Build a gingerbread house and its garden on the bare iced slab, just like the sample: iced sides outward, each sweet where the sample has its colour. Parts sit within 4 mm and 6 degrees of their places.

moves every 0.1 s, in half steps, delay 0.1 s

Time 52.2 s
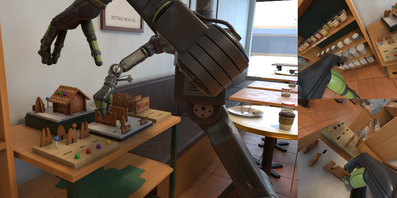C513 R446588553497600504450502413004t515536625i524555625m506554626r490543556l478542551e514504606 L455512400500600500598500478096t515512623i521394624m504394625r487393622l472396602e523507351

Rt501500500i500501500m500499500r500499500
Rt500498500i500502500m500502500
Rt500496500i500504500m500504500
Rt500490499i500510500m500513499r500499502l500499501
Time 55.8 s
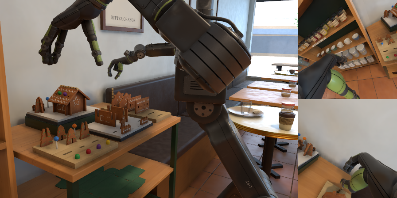C513 R455557634478597505417479551026t515526624i524567625m507567625r491540566l479539560e562508616 L455512400500600500598500478096t515512623i521394624m504394625r487393622l472396602e524506351

R565570510494508465500
R541566502496504478500
R519554497
R504536498499500498500
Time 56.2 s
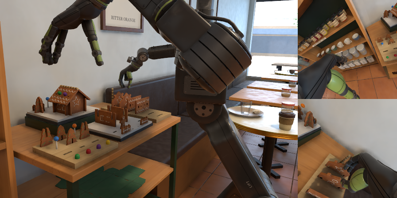C513 R469571636501600501417501556026t515526624i524567625m507567625r491540566l479539560e563509616 L455512400500600500598500478096t515512623i521394624m504394625r487393622l472396602e524506351

R499516498
hold
hold
hold
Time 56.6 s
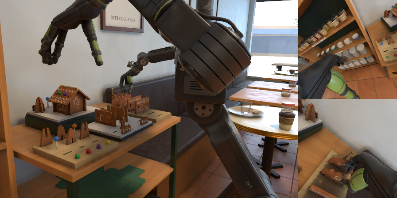C513 R469575635501600500417501556026t515526624i524567625m507567625r491540566l479539560e563509616 L455512400500600500598500478096t515512623i521394624m504394625r487393622l472396602e524506351

hold
hold
R497498499
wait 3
R502510499t500505500i500495500m500495500
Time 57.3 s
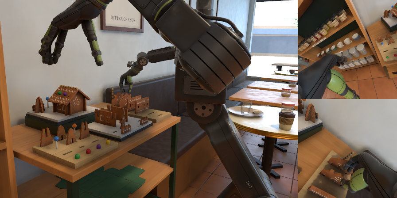C513 R468575635501600500417501556026t515526624i524567625m507567625r491540566l479539560e562509616 L455512400500600500598500478096t515512623i521394624m504394625r487393622l472396602e524506351

R502522499
R503528501t500505500m500495500
R502528499t500504500i500495500m500494500
R502520499t500504500i500495500m500494500
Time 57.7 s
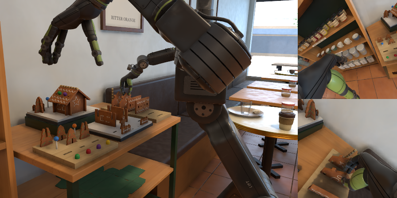C513 R469581636501600501417501556015t515532624i524562625m507561626r491540566l479539560e561510616 L455512400500600500598500478096t515512623i521394624m504394625r487393622l472396602e524506351

R501512497t500504500i500495500m500494500
R501506497t500505500i499495500m500494500
Rt500505500i499495500m500494500
Rt499500500i500495500m500499500
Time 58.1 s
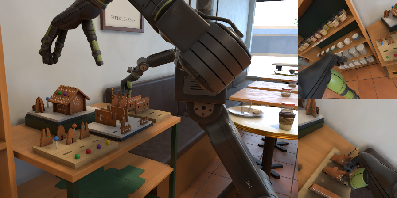C513 R469583635501600501417500556006t515535625i524556626m507555626r491540566l479539560e561510616 L455512400500600500598500478096t515512623i521394624m504394625r487393622l472396602e524506351

Rt500502499i500496500m499498499
Rt500507498i500498499m499496498r500500499l500500499
Rt501513496i499497498m499494497r500500497l501500497
hold
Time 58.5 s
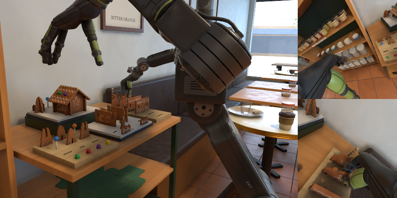C513 R469583635501600501417500556004t515535625i524554626m506554626r491540565l479539559e561510616 L455512400500600500598500478096t515512623i521394624m504394625r487393622l472396602e524506351

Rr500500497
R500488500t501510497i499496499r499500497l501501497
R500470500
R489450492r500500497
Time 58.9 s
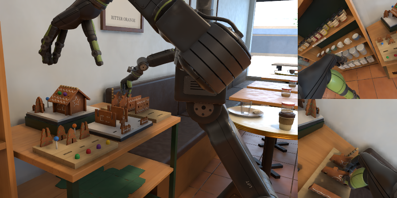C513 R469580636501600501417501556004t515536625i524555626m506554626r490540561l479540555e561510616 L455512400500600500598500478096t515512623i521394624m504394625r487393622l472396602e524506351

R469438477r500501497l500500498
R452434452
R449438423501498497500i499495498r500501497l500500498
R455442399
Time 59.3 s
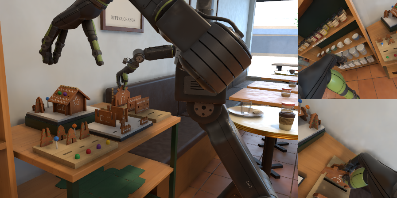C513 R460567625502600501417501556004t515536625i524555626m506554626r490541558l479540553e555509616 L455512400500600499598500478096t515512623i521394624m504394625r487393622l472396602e524506351

R469450386
R482458382r499501499l500501499e455492500
R494464378500498500500e452490497
R502468377e449492496
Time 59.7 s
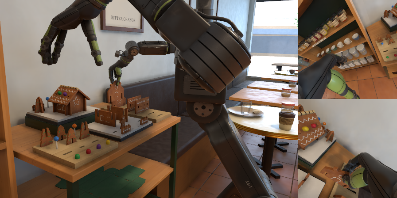C513 R454557600501600501417500555004t515536625i524555626m506554626r490542557l479540552e545508616 L455512400500600500598500478096t515512623i521394624m504394625r487393622l472396602e524505351

R513476376t500510497r500501499l500501499e446494491
R521482379e440490487
R527488382500498500500
R533496395
